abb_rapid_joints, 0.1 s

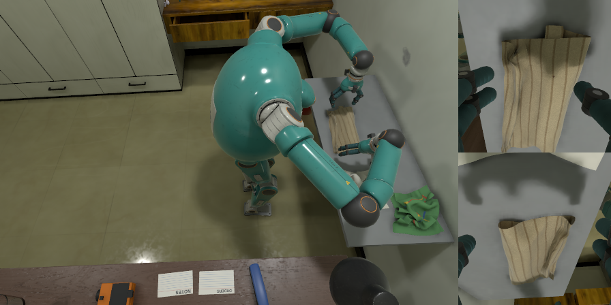R joints 60 74 -56 120 -84 67 55, 375 -180 913, -1 40 -92, -100 0 1, 119, tips 0 -69 145, 12 67 147, -12 67 146. L joints 79 45 -65 115 -98 93 84, 378 77 926, 0 -1 -100, 100 -1 0, 79, tips 0 49 146, 12 -48 147, -12 -47 147. Torso joints 483. Base. Camera -124 -741 1840, -3 53 -85, 100 -2 -5
T_ROB_R: MoveAbsJ [59.5,74.1,-56.0,120.3,-84.3,66.6,55.2], vmax, fine, tool0;
T_ROB_R: g_MoveTo 119.2;
T_ROB_R: Set_thumb [0.0,-68.9,145.1];
T_ROB_R: Set_index [11.5,67.4,146.6];
T_ROB_R: Set_middle [-11.5,67.4,146.5];
T_ROB_L: MoveAbsJ [78.8,45.1,-64.9,114.9,-97.6,93.4,83.6], vmax, fine, tool0;
T_ROB_L: g_MoveTo 78.6;
T_ROB_L: Set_thumb [0.0,48.5,145.6];
T_ROB_L: Set_index [11.5,-47.6,146.9];
T_ROB_L: Set_middle [-11.5,-46.9,146.9];
Set_torso [482.6];
Set_base [0.0,0.0,0.0];

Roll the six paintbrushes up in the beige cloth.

T_ROB_R: MoveAbsJ [57.6,75.2,-54.8,118.0,-81.3,64.8,50.3], vmax, fine, tool0;
T_ROB_R: g_MoveTo 119.0;
T_ROB_R: Set_thumb [0.0,-68.4,145.3];
T_ROB_R: Set_index [11.5,67.0,147.0];
T_ROB_R: Set_middle [-11.5,67.1,146.1];
T_ROB_L: MoveAbsJ [79.1,44.9,-64.8,113.5,-97.4,93.5,82.1], vmax, fine, tool0;
T_ROB_L: g_MoveTo 79.3;
T_ROB_L: Set_thumb [0.0,48.8,145.6];
T_ROB_L: Set_index [11.5,-47.9,146.9];
T_ROB_L: Set_middle [-11.5,-47.3,146.9];
